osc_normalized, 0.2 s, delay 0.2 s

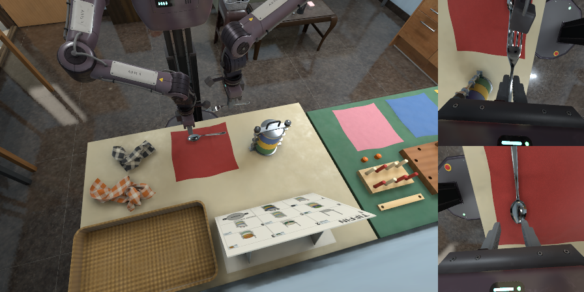R 371 -38 71, 0 0 -100, 100 -1 0, 40. L 383 144 197, 0 0 -100, -100 0 0, 7. Base. Camera 935 -48 844, -49 13 -86, 24 97 1

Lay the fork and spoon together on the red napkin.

[-0.052, -0.117, 0.014, 0.000, 0.000, 0.000, 0.28, 0.011, -0.141, -0.179, 0.000, 0.000, 0.000, 1.00, 0.000, 0.000, 0.000]
